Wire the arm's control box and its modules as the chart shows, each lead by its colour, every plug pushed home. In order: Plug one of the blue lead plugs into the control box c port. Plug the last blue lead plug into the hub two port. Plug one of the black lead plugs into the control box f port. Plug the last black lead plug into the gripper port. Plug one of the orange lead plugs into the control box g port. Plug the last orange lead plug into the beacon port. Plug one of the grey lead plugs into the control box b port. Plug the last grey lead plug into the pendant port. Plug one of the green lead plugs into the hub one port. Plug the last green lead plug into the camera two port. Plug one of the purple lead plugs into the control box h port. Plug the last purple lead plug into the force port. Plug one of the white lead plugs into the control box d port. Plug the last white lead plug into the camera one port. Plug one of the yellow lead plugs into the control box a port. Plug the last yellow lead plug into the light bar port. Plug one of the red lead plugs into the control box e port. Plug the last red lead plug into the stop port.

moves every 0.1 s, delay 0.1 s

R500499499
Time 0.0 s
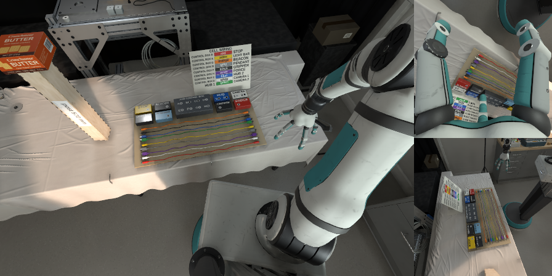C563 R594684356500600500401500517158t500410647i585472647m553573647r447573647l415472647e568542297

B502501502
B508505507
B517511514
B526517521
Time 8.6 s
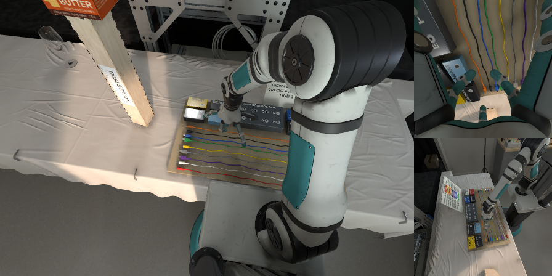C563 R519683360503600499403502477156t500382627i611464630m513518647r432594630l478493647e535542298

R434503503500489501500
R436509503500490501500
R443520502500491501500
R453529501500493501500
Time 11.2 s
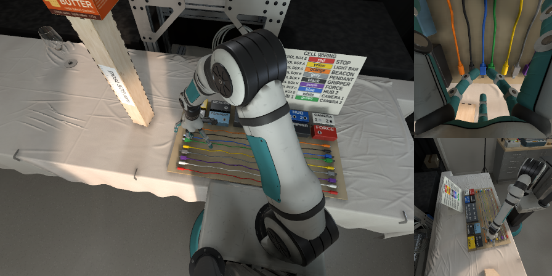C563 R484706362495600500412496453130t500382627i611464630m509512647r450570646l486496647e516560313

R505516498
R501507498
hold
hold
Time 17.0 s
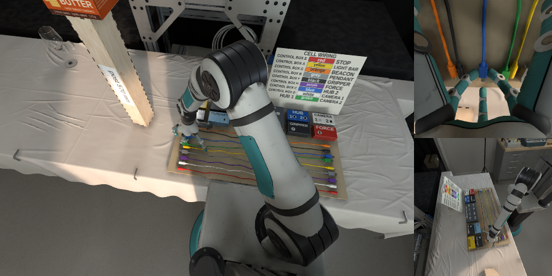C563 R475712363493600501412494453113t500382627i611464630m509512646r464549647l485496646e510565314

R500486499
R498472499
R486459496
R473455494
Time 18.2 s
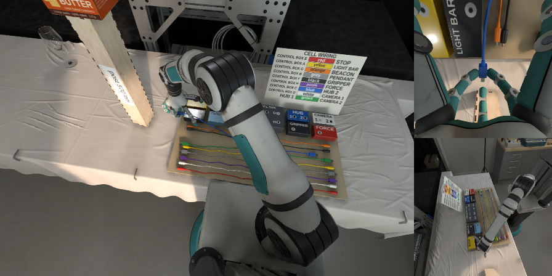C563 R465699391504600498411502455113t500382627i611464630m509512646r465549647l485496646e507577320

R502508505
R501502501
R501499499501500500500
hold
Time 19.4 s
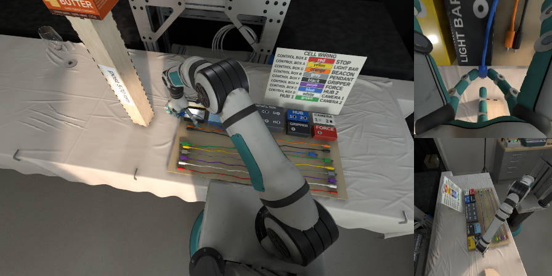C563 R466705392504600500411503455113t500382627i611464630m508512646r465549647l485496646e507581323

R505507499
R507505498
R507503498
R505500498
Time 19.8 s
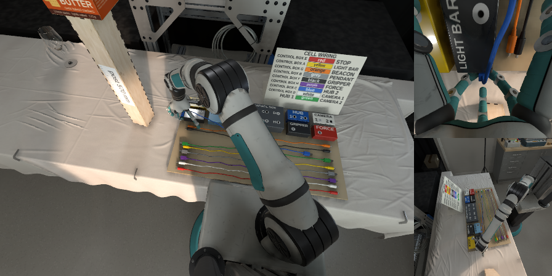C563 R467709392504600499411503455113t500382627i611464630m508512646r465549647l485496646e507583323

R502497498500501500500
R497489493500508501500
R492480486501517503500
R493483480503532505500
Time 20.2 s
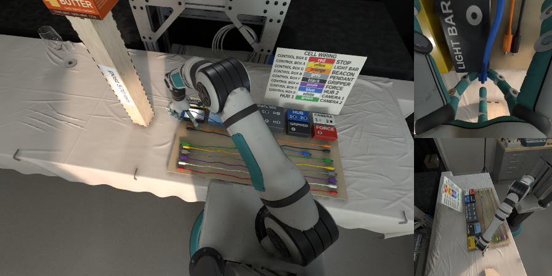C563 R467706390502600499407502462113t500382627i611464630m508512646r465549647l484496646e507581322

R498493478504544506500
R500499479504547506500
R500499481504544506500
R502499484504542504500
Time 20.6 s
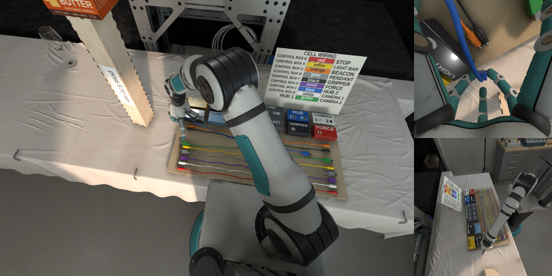C563 R465703382496600506403494522113t500382627i611464630m508512646r465549647l485496646e508571317

R506500488503542502500
R509500493502541501500
R511500497502539501500
R512500500501535500500
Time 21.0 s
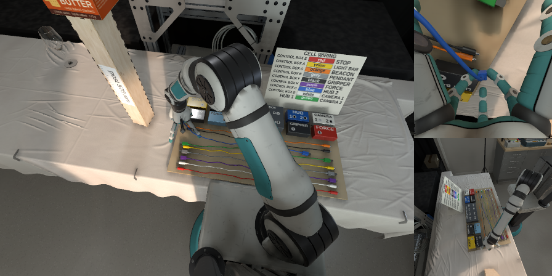C563 R468704378499599513433489573113t500382627i611464630m508512646r465549647l485496646e508566314

R508500503500522500500
R504499506499508500500
R503496507496501500500
R503494507492500501500
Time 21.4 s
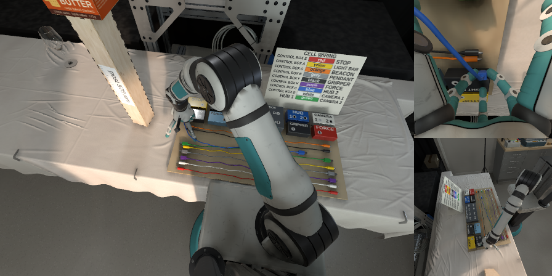C563 R471704381502599511455491589113t500382627i611464630m508512646r465549647l485496646e508567315

R502493508
R501493508
R502494508500500500500
R502497507
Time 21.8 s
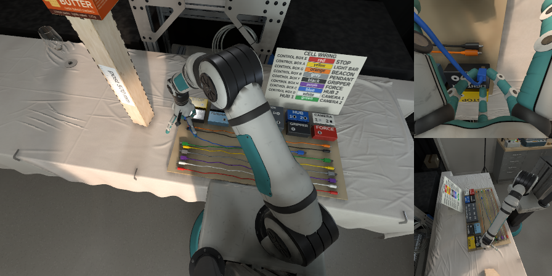C563 R471701384501600506455496589112t500382627i611464630m509511645r465549647l485495646e510569317

hold
hold
R500497497
R501492495
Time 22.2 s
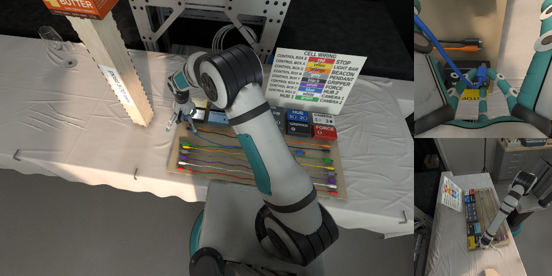C563 R471701385501600505455496589112t500382627i611464630m509511645r465549647l485494646e510569317

R506477496
R514462499
R528457501499500500500
R541461502
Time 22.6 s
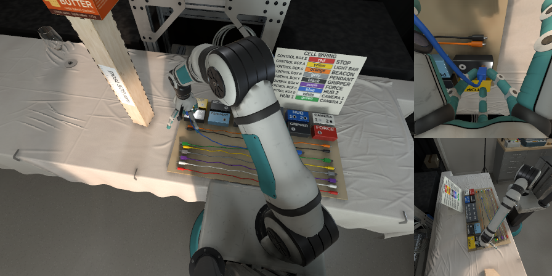C563 R477688384501600505455496589112t500382627i611464630m508511646r465549647l485495646e516560313

R553475503499500500500
R560489504499500500500
R562498504
R562499504499500500500
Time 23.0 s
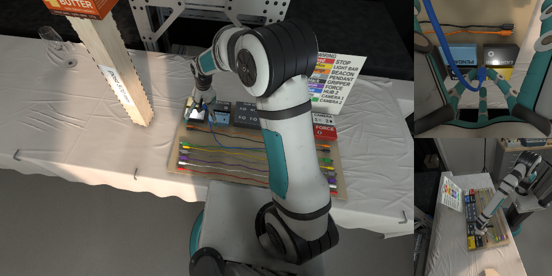C563 R498682386500600504454496589112t500382627i611464630m508511646r465549647l485495646e525554311

R563499504
R564499503499500499500
R563499503
R563498504499501500500
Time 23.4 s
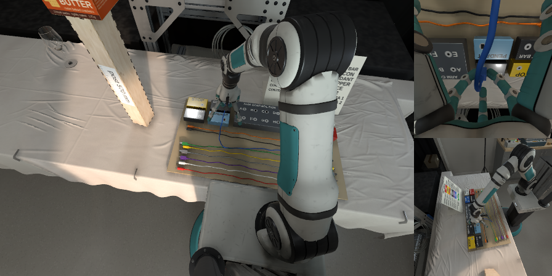C563 R524682388500600503454498589112t500382627i611464630m508511646r465549647l485495646e536551311

R563499504
R563500504499500500500
R562502503
R561504504499500499500
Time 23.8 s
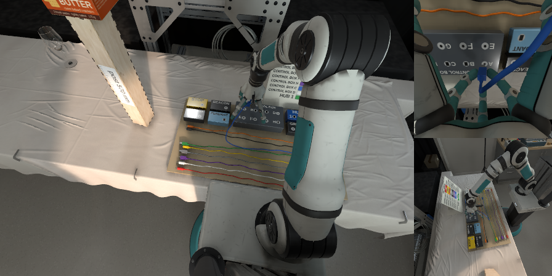C563 R554683390499600501454499589112t500382627i611464630m508511646r465549647l485495646e551552313

R555512503
R546519503
R532517502
R519511501
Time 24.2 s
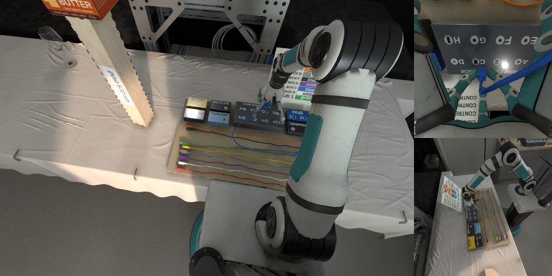C563 R572688391500600500455500589112t500382627i611464630m508511646r465549647l485495646e558556316

R508505499
hold
hold
hold
hold
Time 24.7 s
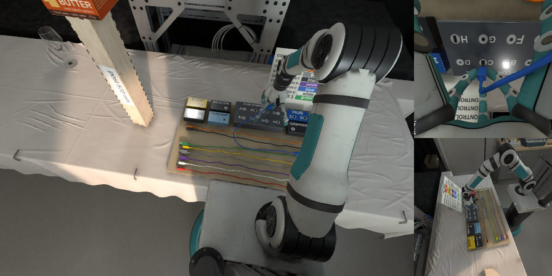C563 R575691391500600501455500589112t500382627i611464630m508511646r465549647l485495646e561558318

hold
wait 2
R500508499499501496500
R499516500498501493500
R499514501498501495500
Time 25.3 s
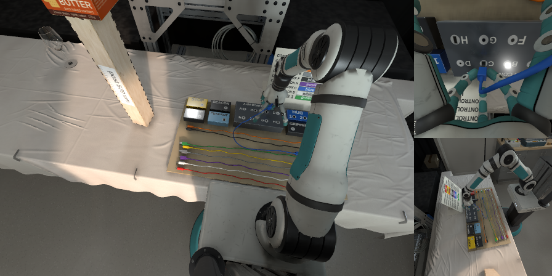C563 R575693392504600499455502590112t500382627i611464630m508511646r465549647l485495646e560558319

R500506502
R501502500
R501502500
R501503500
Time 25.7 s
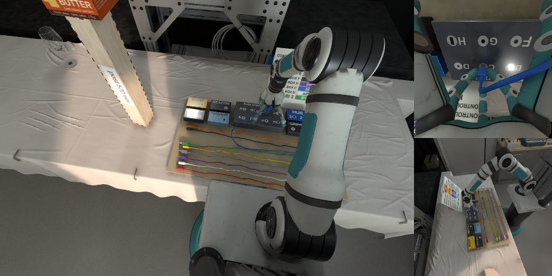C563 R575696392507600498456505590112t500382627i611464630m508511646r465549647l485495646e559562322

R501503499
hold
hold
hold
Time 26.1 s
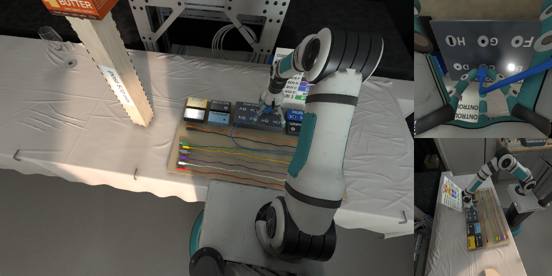C563 R575697392507600498456505590112t500382627i611464630m508511646r465549647l485495646e560562322

R501506500
R501510501
R500511500
R500508499
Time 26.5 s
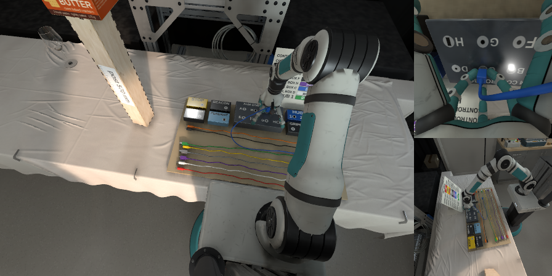C563 R575700393507600498456505590111t500382627i611464630m508510645r465549647l485495646e560564324

R501507497
R501508497m497500500
R501508498
Rm497500500
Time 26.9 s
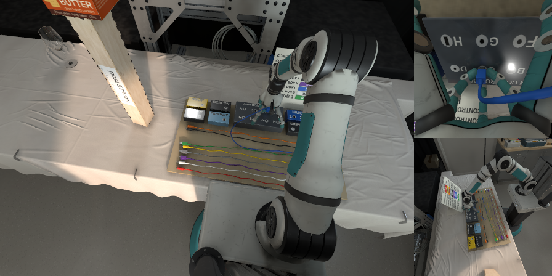C562 R575700394507600499456504590111t500382627i611464630m509509644r465549647l485494645e560565325

R501505497
R501502497m496500500
R501501497
hold
Rl504503498
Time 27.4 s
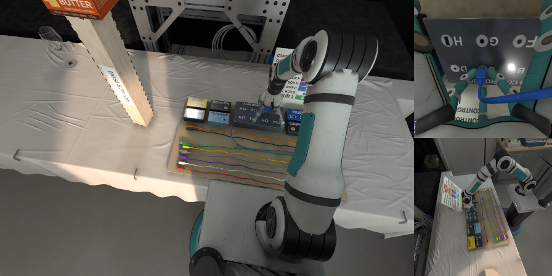C563 R575700393507600498456504590111t500382627i611464630m509509644r465549647l485494646e560564324

hold
Rm504505500r493510500l494498500
Rr493509500
Rm504505500r494508500l494498500
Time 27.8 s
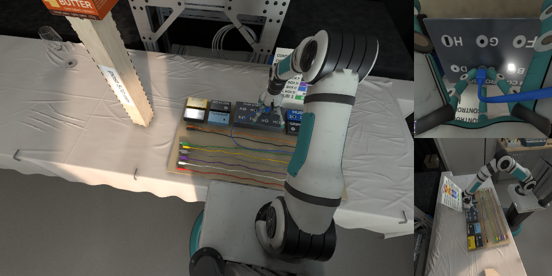C563 R575700393507600498456504590113t500382627i611464630m509510644r463551647l484494646e560564324

Rm504505500r496506500l494498500
Rm504505499r496505500l493498500
Rm504505499r497505500l492498501
Rm504507501r497505500l493498503
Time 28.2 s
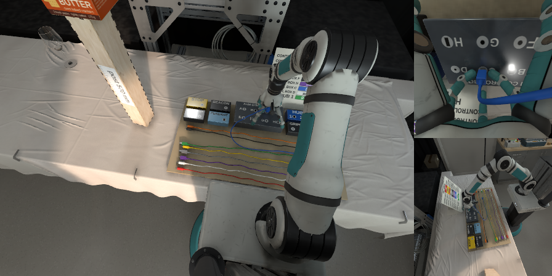C563 R575700393507600498456505590125t500382627i611464630m512514642r456560647l478492644e560564324

Rm503504502r497505500l499500503
Rm501502503r497504500l505501501
Rm499498502r497504499l506502500
R500501499500500500500m497496501l507502500
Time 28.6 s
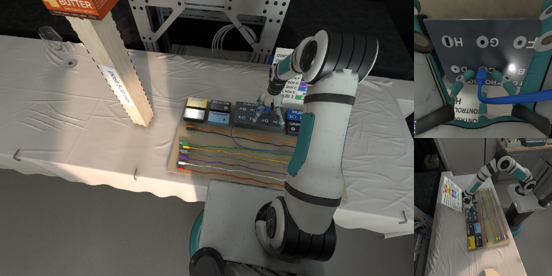C563 R575700393507600498456505590134t500382627i611464630m515519643r452567647l477492646e560564324

Rm496496501
Rr499501500l500499500
Rm499501501l497499499
R501500498m502504501l494498499
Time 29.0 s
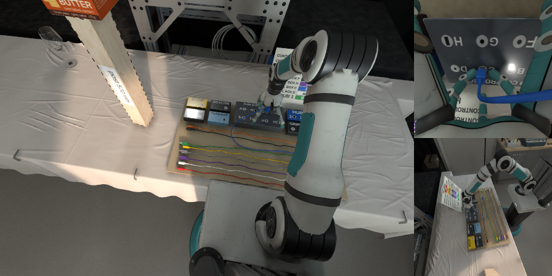C563 R575700393507600498456505590132t500382627i611464630m512514644r450569647l482494646e560564324

R502492498500500502500m505507501
R502482498501500504500m505506500l498500500
R502477498501500505500m503504501l501501501
R502479498501500505500m499500501
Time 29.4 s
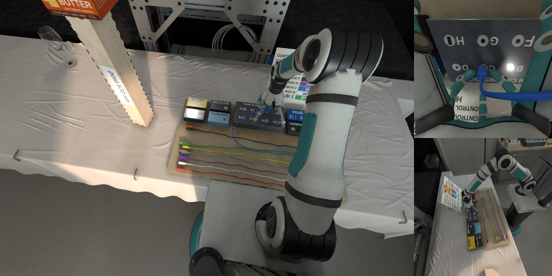C563 R576697393504600499456503590136t500382627i611464630m515519644r450569647l477492645e560562322

R502487499m498498501
Rm498498501l501500501
hold
Rm499499501
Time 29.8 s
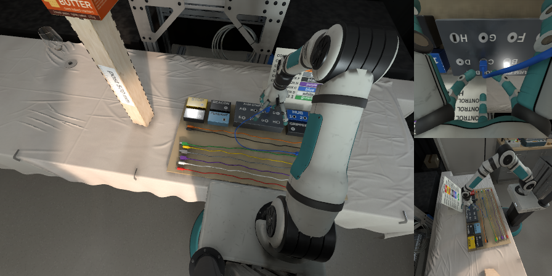C563 R576691392500600500456500590135t500382627i611464630m514519646r450569647l478493646e561559319

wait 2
R500499496
R500498494
R500498495
hold
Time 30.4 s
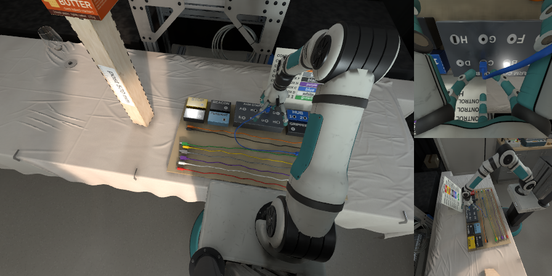C563 R576691391500600500456500590135t500382627i611464630m513518646r450569647l479493647e561558318

hold
R500499499
hold
Rm496495500l506502500
hold
Rm496495500l506502500
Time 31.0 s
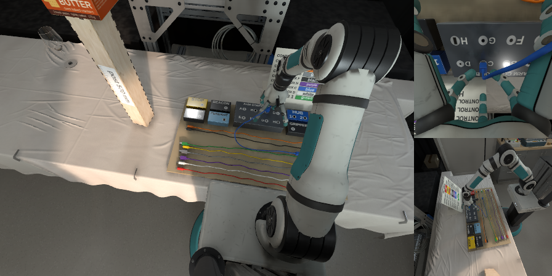C563 R575691391500600500456500590133t500382627i611464630m512516647r450569647l481493647e561558318

Rm496495500l506502500
Rm496495499l506502499
Rm496495499l506502499
Rm496495499l505502499
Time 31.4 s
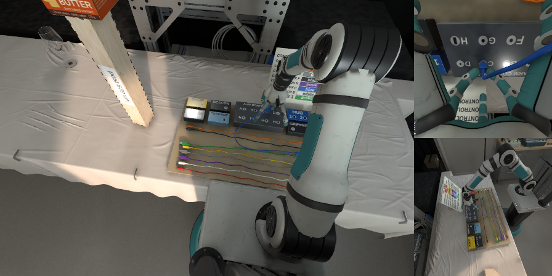C563 R576691391500600500456500590128t500382627i611464630m507510646r450569647l488496647e561558318

hold
Rm496495499l506503499
Rm496495499
Rm496495499l506504499
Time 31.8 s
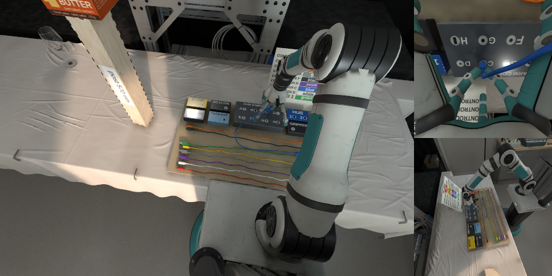C563 R575691391500600500456500590127t500382627i611464630m506508647r450569647l490496648e561558318

Rm494493496l508506496
Rm492493494l509508494
R501501499m493495495l506508495
R501502502
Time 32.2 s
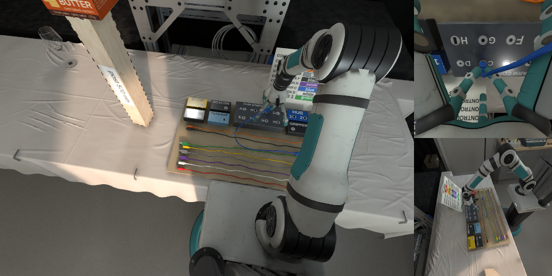C563 R576691391500600500456500590127t500382627i611464630m507508649r450569647l491496649e561558318

R501504504
R501508504
R501511501m497498497l502501498
R500513500m495498497l501501498
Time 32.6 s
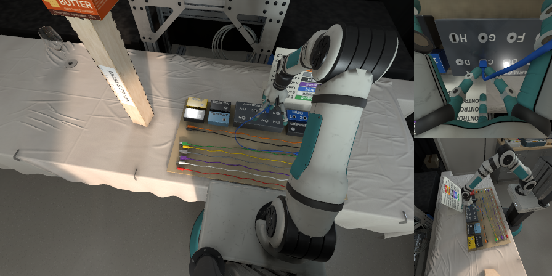C562 R576692393500600500456500590127t500382627i611464630m507508648r450569647l491497648e562560320

R500512500m493498496l500502498
R500513499m489497495l502505497
R501513499m486498495l503509497
R502513499m486499496l504512498
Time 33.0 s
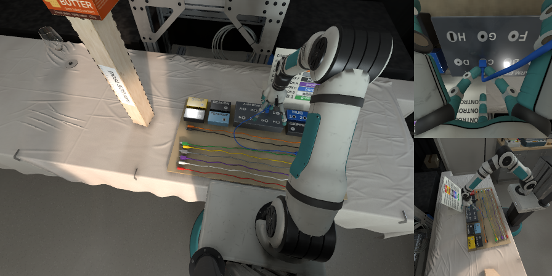C562 R576693394500600500456500590126t500382627i611464630m508506646r450569647l491493646e562561322

R503512499
R502508498
R501505498
R500504498
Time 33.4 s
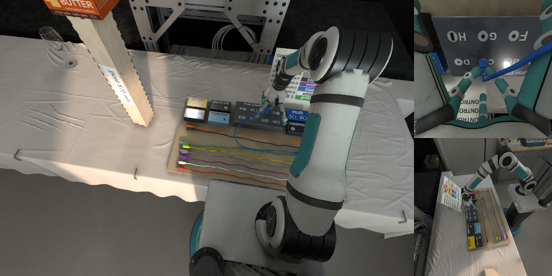C562 R576693394500600500456500590127t500382627i611464630m508507647r450569647l491495647e562561322

hold
hold
hold
Rm504505501l494498501
hold
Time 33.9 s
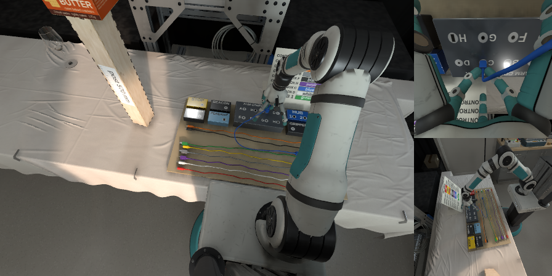C562 R576693393500600500456500590127t500382627i611464630m507508648r450569647l490496648e562560321

hold
Rm503506500l493499500
Rm502506500l493499500
R501499499m503506500l493499500
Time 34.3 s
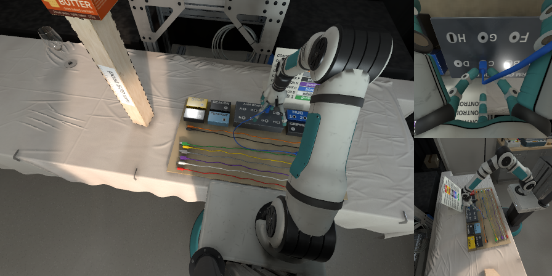C563 R576694393500600499456501590131t500382627i611464630m511513647r450569647l484495647e562561321

Rl495499500
Rm502502500l498499500
Rl500499499
Rm500500499
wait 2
R501486501
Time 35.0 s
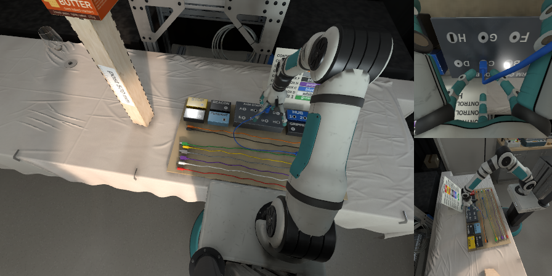C563 R576694393500600500456500590134t500382627i611464630m513518647r450569647l479493647e562561321

R501472502
R503456502500502500500
R507449498500506500500
R517458482500518500500
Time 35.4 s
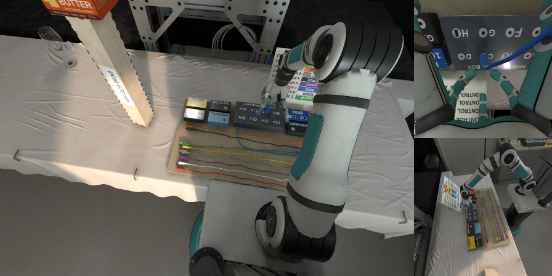C563 R576684394500600500457500590134t500382627i611464630m513518647r450569647l479493647e561556317

R527476463499531501500
R534490453499538501500
R536496452499539501500
R535499451499540501500
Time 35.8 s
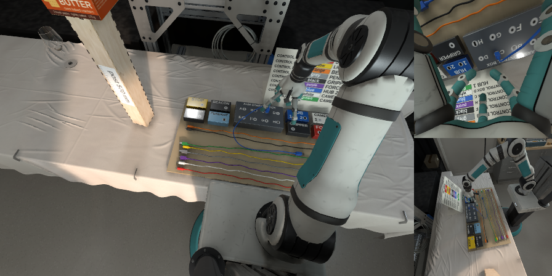C563 R588672379499600500502500600135t500382627i610464630m513518647r450569647l479493647e565545302

R535500451498540500500
R535504452498539500500
R535509453499538501500
R531521458500534501500
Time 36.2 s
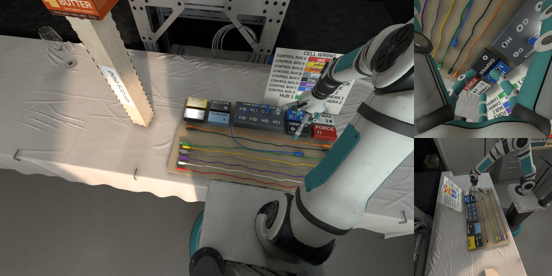C563 R601672361498600499551502586135t500382627i610464630m513518647r450569647l479493647e569541295

R527533464500530500500
R521543472499523500500
R515544478499517500500
R510534485500511500500
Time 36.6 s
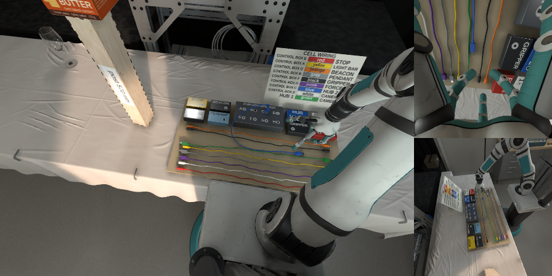C562 R613688345496600500585504552135t500382627i610464630m513518647r450569647l479493647e580546296

R506521491500507499500
R502509495
R500502498
hold
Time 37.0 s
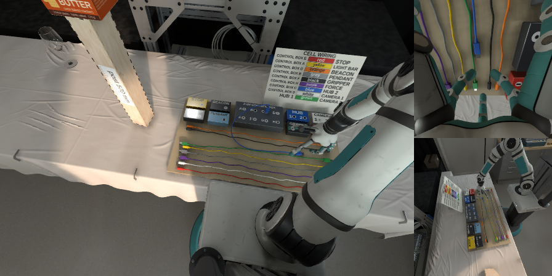C563 R615696342496600500590503544135t500382627i610464630m513518647r450569647l479493647e583548298

hold
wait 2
R499499500
hold
hold
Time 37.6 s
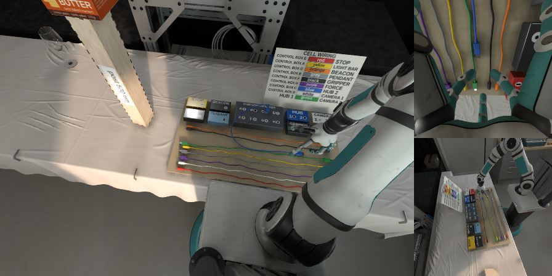C562 R615696342497600500589503545135t500382627i610464630m513518647r450569647l479493647e583548298

hold
R501505499503499499500
R502510499507497498500
R503515498509496497500
R504517498509495497500
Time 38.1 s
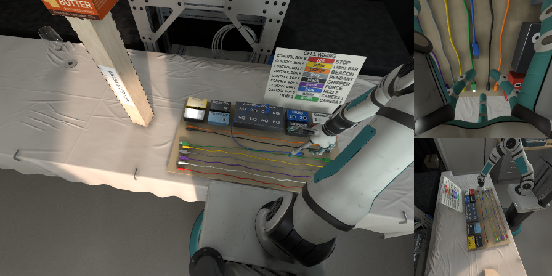C563 R616698342498600504589500547135t500382627i610464630m513518647r450569647l479493647e584549298

R503522497507496498500
R502525498505498498500
R501521498
R500512499
